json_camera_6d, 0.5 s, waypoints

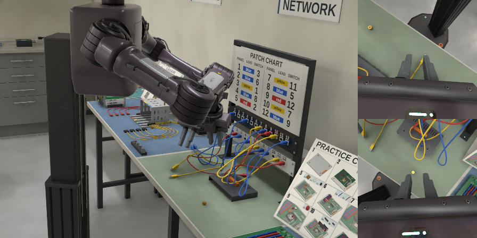R 130 80 1497, 12 78 61, 90 17 -40, 23. L 22 103 1754, -35 91 -19, -82 -21 53, 23. Base. Camera 805, 4 -95 -31
{"right": {"position": [0.130, 0.080, 1.497], "rotation": [0.413, -0.600, 0.685, 0.903, 0.170, -0.395], "gripper": 0.023}, "left": {"position": [0.022, 0.103, 1.754], "rotation": [-0.445, -0.348, -0.825, -0.822, -0.206, 0.530], "gripper": 0.023}, "base": [0.000, 0.000, 0.000]}

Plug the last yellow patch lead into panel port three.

{"right": {"position": [0.130, 0.080, 1.498], "rotation": [0.413, -0.601, 0.685, 0.903, 0.170, -0.395], "gripper": 0.023}, "left": {"position": [0.002, 0.150, 1.777], "rotation": [-0.780, -0.344, -0.523, -0.438, -0.299, 0.848], "gripper": 0.023}, "base": [0.000, 0.000, 0.000]}
